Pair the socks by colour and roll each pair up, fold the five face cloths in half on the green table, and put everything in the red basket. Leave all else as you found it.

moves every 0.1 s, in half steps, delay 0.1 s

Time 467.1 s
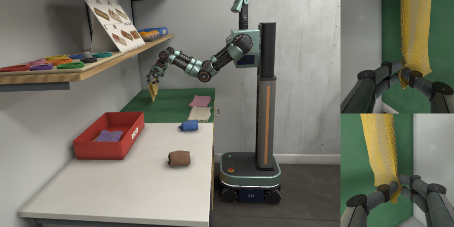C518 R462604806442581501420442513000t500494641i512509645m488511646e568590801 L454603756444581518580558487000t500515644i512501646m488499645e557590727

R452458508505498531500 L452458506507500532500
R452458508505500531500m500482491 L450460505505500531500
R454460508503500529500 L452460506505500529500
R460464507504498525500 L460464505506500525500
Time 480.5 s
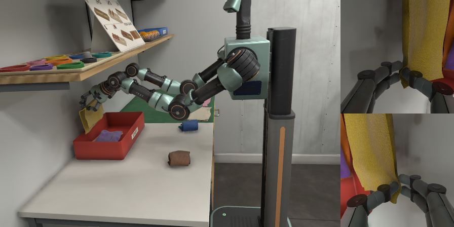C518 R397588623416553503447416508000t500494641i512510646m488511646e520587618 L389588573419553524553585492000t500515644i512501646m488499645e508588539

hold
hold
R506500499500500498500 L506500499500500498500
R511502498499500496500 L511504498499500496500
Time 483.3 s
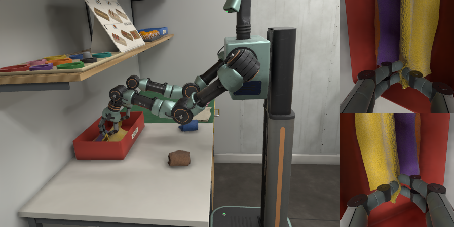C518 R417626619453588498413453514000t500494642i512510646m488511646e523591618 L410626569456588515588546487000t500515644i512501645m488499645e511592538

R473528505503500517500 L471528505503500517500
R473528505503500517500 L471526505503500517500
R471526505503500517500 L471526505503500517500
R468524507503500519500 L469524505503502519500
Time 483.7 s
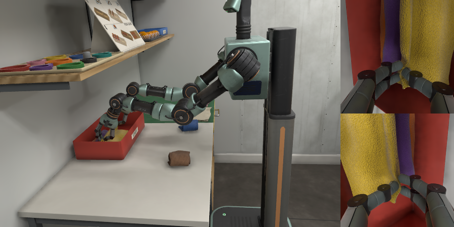C518 R411632620443582500418444513000t500494642i512510646m488511646e523592619 L403632570446582517582556488000t500515644i512501645m488499645e511592537

R466522506502500521500 L467522504502502521500
R468522507502500521500 L467522504502500521500
R473514505503500519500 L473516505503500517500
R477510504501500514500 L479510504503500515500
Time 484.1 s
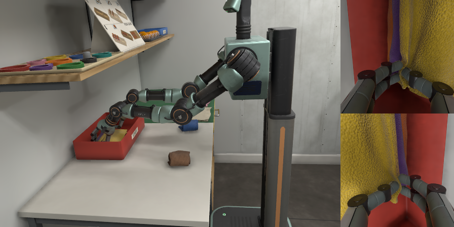C518 R403638621433574502427433511000t500494642i512510646m488511646e523591620 L395637572435574519573567488000t500515644i512501646m488499645e510592536

R486506501500500510500 L486504501502500511500
R494502501501500506500m500480490 L492504499501500506500
hold
hold
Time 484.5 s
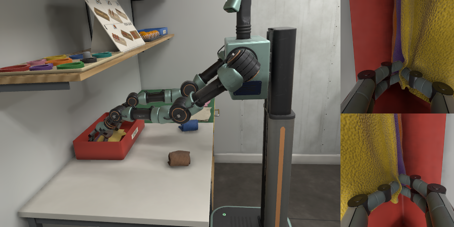C518 R400639622428570502431429511000t500495642i512510646m488511647e521589621 L392638572431570520569571489000t500515644i512501646m488499645e508590536

R502498500
hold
hold
R502494500 L502496500i500518490
R502492500t500510495i500488495m500487494 L500494500t500485493i500509494m500508494
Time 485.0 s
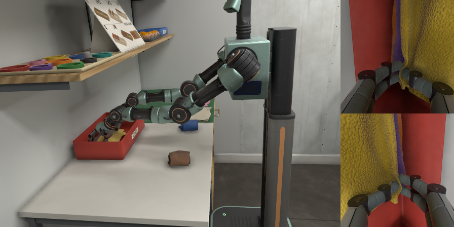C518 R399639622428569502431428511000t500495642i512510646m488511646e521589621 L392639572431570520569572489000t500515644i512501646m488499645e508590536

R500492500t500496501i500501499m500499498 L500492500t500496499i500492499m500493499
R500492500t500486503i500509500m500508500 L500492498t500505502i500481501m500482501
Rt500484503i500510500m500509500 Lt500507502i500480501m500482501
Rt500485503i500510501m500509501 Lt500509502i500483501m500484501
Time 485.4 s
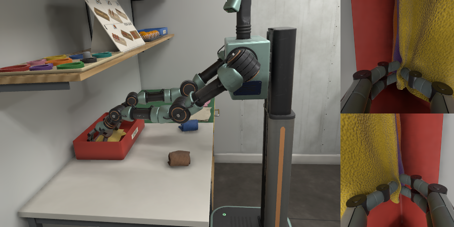C518 R399638622428569502431428511002t500493642i512511646m488512646e521588621 L392638572431570520569572489001t500514643i512496645m488495645e508590536

Rt500494502i500505501m500504501 L502496500t500507502i500493501m500493501
Ri500501500m500501500 Li500498500m500499500
Li500501500
Rt500499500 Lm500502500
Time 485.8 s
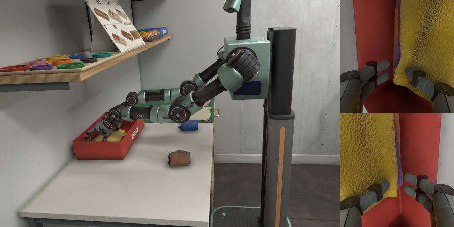C518 R399638622428569502431428511024t500479646i512520646m488520647e521588621 L391638572431569520569572489026t500523646i512479647m488479646e508589536

Lt500502500
hold
R504498499 Lt500501500
Rt500499500
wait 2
R502492500 L502494498500500502500t500501500
R502486502500500502500 L498486498t500501500
R500476502 L496476499t500499500
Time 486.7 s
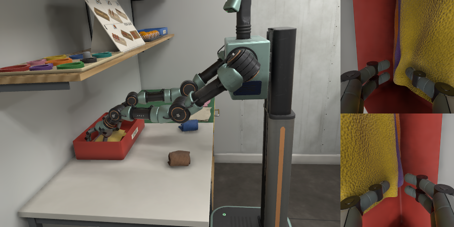C518 R399638622428569502431428511024t500479645i512520646m488520647e521589621 L391637572431569520569572489025t500522646i512480646m488480646e508590536

R502466502t500500501 L496464497
R506450501501500496500t500501500 L505452497500500498500
R514444499500500490500t500501500 L515442497499502492500
R525440496499502486500 L527440497499502486500
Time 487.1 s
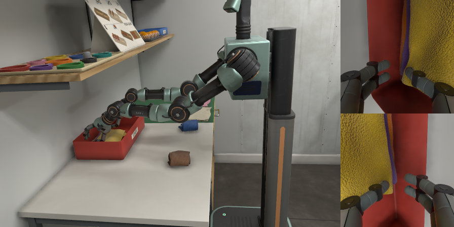C518 R399631622428570502431429511025t500478646i512520646m488520647e521589621 L390631572431570520569572489024t500522646i512480646m488480646e507589536

R536448494497502483500 L535448496497500481500
R542458493496500479500 L541458495496498479500
R544466494496500477500 L542466493494500477500
R544472494497500473500 L544474494494500475500
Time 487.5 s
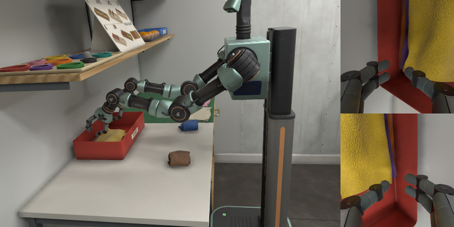C518 R406621621437578501423438513024t500479646i512520646m488520647e521589619 L397621571440578518577562488024t500521646i512480646m488480646e508589537

R546478492497500471500 L546478492495500473500
R550482491497500471500 L550482491495498471500
R552484491497500473500 L552484491495498473500
R550488493496502475500 L552488493494500475500
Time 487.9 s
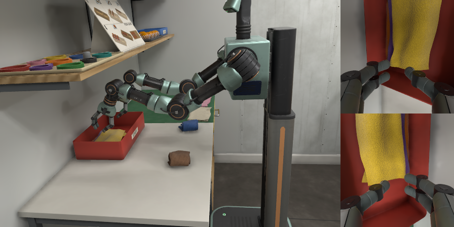C518 R415617620454589499412455514024t500479646i512520646m488520647e519586619 L407617569456589515588546486024t500521646i512480646m488480646e506586538

R546492494498502477500 L548492494496500479500
R536496494499500484500 L534494494497500485500
R521498496499500492500 L521498496498500489500
R511498498499500496500 L511498498
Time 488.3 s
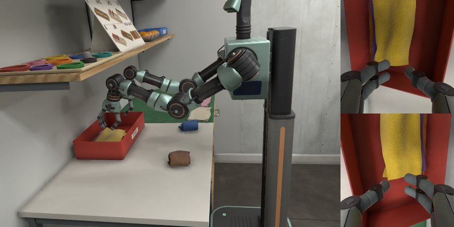C518 R425615618468595498406469516024t500479646i512520646m488520647e519585618 L416615568470595512594532485024t500521646i512480646m488480646e506586539

hold
hold
hold
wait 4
B499498500
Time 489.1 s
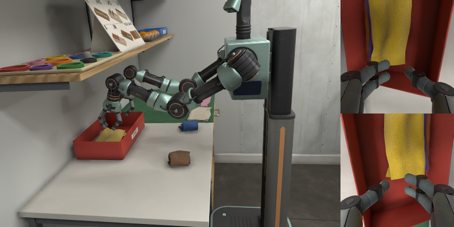C518 R426615618470595497406471516024t500479646i512520646m488520647e519585618 L417615568472595512594529485024t500521646i512480646m488480646e506585539

R502498500 B497493500
B493486500
R503496505 B489478500
B486471500
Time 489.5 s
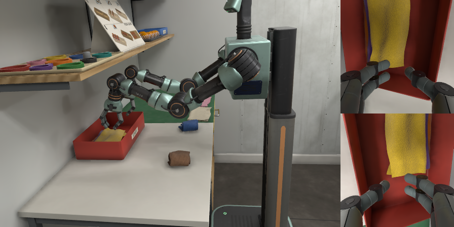C518 R428616621470595498406471516024t500479646i512520646m488520647e521585621 L419616570473595512594529485024t500521646i512480646m488480646e508585542

B483465500
B480458500
B476452500
B474447500
